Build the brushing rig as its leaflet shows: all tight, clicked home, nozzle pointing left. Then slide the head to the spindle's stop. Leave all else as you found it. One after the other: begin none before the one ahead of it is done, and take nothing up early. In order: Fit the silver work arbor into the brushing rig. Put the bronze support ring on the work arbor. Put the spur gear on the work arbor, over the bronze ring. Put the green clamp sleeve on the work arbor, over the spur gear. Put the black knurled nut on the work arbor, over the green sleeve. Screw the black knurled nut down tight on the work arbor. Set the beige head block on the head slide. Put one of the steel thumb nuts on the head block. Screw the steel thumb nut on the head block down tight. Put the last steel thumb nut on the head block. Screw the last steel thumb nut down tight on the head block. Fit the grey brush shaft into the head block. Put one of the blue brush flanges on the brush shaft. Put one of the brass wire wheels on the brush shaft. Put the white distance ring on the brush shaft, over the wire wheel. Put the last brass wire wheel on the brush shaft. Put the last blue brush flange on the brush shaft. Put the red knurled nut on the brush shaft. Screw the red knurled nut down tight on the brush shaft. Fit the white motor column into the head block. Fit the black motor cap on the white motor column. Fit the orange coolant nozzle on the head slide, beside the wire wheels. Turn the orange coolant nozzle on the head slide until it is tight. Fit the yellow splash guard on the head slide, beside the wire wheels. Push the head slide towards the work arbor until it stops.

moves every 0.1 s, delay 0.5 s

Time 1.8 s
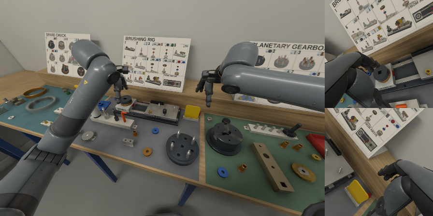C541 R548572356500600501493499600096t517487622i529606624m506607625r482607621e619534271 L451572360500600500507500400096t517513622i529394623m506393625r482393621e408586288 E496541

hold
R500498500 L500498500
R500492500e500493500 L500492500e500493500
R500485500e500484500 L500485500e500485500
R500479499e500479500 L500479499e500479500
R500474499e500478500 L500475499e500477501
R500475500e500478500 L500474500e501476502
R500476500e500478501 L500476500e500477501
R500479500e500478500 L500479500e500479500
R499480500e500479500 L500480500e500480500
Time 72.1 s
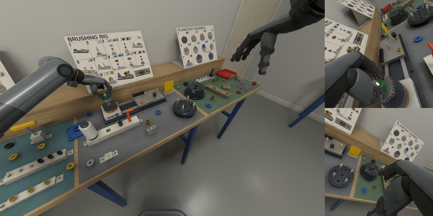C542 R573533344500600501482499598096t517487622i529606623m506607625r482607621e622525252 L423586369504600505438506422018t517469623i525435624m506434624r486457556e379563267 E500542

Lt500495499i500503499m500503499
L500500499t500501500i500499500m500499500
L500497499i500499500m500499500
L500486500t500501500i500498500m500498500
L499472500t500502500i500498500m500498500
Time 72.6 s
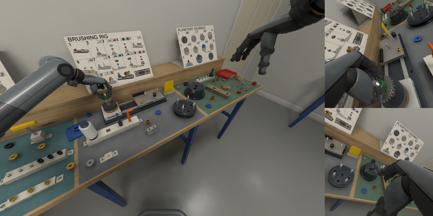C542 R573533344500600501482499598096t517487622i529606623m506607625r482607621e622525252 L423586369504600504438506422018t517469623i525435624m506434624r486457556e379563267 E500542

L497458498t500507500i501494500m500495500r500501502
L493453495500498500500t500508500i501493500m500493500r500502506
L479467487500490500500i500495500m500496500r500503506
L463488479499482500500t500504500m500499500r500502506
L455503474499479500500r500501505e483477449
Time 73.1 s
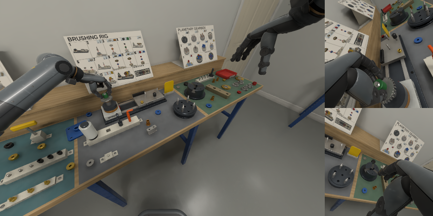C542 R573533344500600501482499598096t517487622i529606623m506607625r482607621e622525252 L423582369504600504438506422023t516471623i525433624m506431624r486457556e380563268 E500542

Re500501501 L454509474499479500500t500501501r500500504e488467445
L460511477499482500500e493479455
L467510480499484500500e496506472
L465510481499484500500e496523478
L459512478498481500500m500500501e496529478
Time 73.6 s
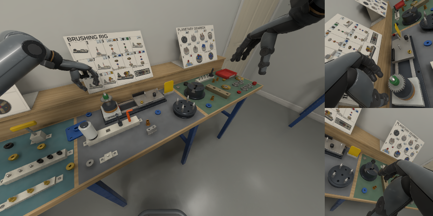C542 R573533344500600501482499598096t517487622i529606623m506607625r482607621e622525252 L412567362503600504453505412037t516480623i526426624m506425624r487460563e376554262 E500542

L453512474498479500500e499530477
L451512472499479500500e501529476
L452512473499479501500e502523477
L453514474498478501500e503520478
L453513475498478500500e503515482
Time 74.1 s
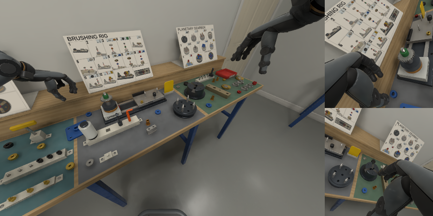C542 R573532344500600501482499598096t517487622i529606623m506607625r482607621e621525252 L390571350502600504485505401038t516480624i526426624m506426624r487460566e372551241 E500542

L453513474498479500500
L452514473498479500500
L452513473498478500500
L453514473498478500500
L453514474499478500500
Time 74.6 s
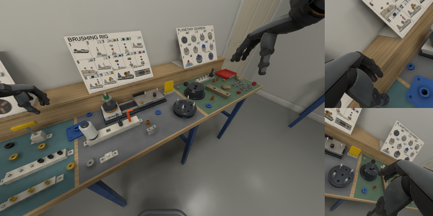C542 R573533344500600501482499598096t517487622i529606623m506607625r482607621e622525252 L365578336501600504524503403038t516480624i526426624m506426625r487460566e373565229 E500542

L454518475499479500500e503505491
L458525477498480500500e503504491
L468531481498485501500e503506493
L482531489499492501500e504510494
L492526496e503508496
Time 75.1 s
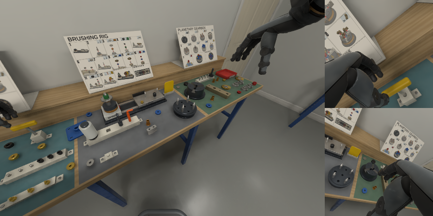C542 R573532344500600501482499598096t517487622i529606623m506607625r482607621e622525252 L341584322501600502560501420038t516480624i526426624m506426625r487460566e375570221 E500542

L498514499
hold
hold
L496506501
L492513502
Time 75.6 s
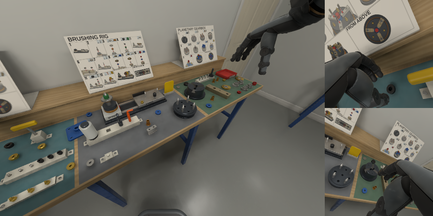C542 R573533344500600501482499598096t517487622i529606623m506607625r482607621e622525252 L324598312500600500578500438038t516480624i526426624m506426625r487460566e377574217 E500542

L492516502
L494517501
L497517502
L499517503
L499516503
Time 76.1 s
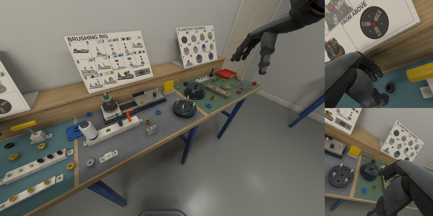C542 R573533344500600501482499598096t517487622i529606623m506607625r482607621e622525252 L323602313500600500578500438038t516480624i526426624m506426625r487460566e377575216 E500542

L498515503
L498513502
L498511501
L499509501
L499508501
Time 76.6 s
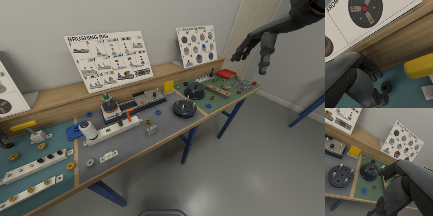C542 R573533344500600501482499598096t517487622i529606623m506607625r482607621e622525252 L320611314500600500578500438038t516480624i526426624m506426625r487460566e377577218 E500542

L499505501
hold
Lt501500500
hold
L500503499
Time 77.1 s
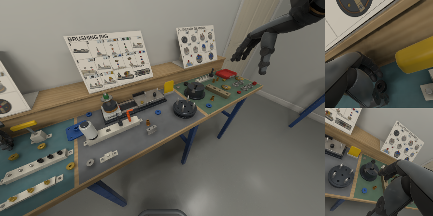C542 R573532344500600501482499598096t517487622i529606623m506607625r482607621e622525252 L320617315500600500578500438038t516480624i526426624m506426625r487460566e378579218 E500542

L500501499
L500500499t501496500i500502501m500504500
Lt500491500i499507501m500509500
Lt500488500i499511500m500512500
L500500500t501489498i500505499m500505498r500500499
Lt502481494i499509497m500509496r500500497
Lt503474490i499511496m500512494
Lt502477492i499512496r500500497
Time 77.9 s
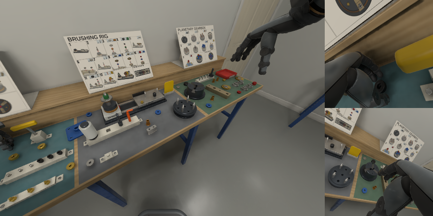C542 R573533344500600501482499598096t517487622i529606623m506607625r482607621e622525252 L319617315500600500578500438038t517480624i526426625m506426625r487460566e378579219 E500542

L500499500i499513496m500513495r500500497
L500498500
L501490499r500500497
L503482498e498492496
L504478496r500499497
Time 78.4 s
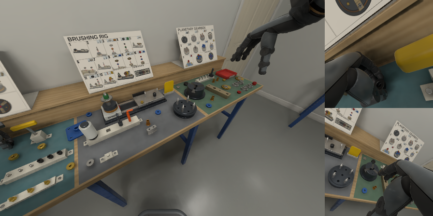C542 R573532344500600501482499598096t517487622i529606623m506607625r482607621e622525252 L319617315500600500578500438020t517470623i525434624m506434624r487460564e378579218 E500542

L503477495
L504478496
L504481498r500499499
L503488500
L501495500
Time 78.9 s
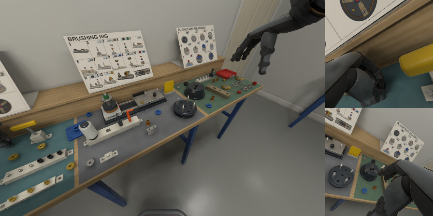C542 R573532344500600501482499598096t517487622i529606623m506607625r482607621e622525252 L320613314500600500578500438019t517470623i525434624m506434624r487460560e378578218 E500542

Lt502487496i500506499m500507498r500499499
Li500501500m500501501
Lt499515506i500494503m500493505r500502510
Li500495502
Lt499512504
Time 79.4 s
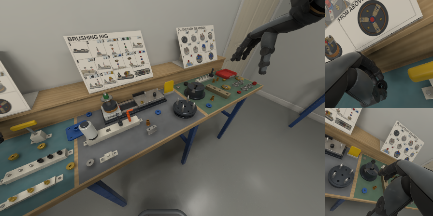C542 R573532344500600501482499598096t517487622i529606623m506607625r482607621e622525252 L322603313500600500578500438019t517470623i525434624m506435624r487458557e377575217 E500542

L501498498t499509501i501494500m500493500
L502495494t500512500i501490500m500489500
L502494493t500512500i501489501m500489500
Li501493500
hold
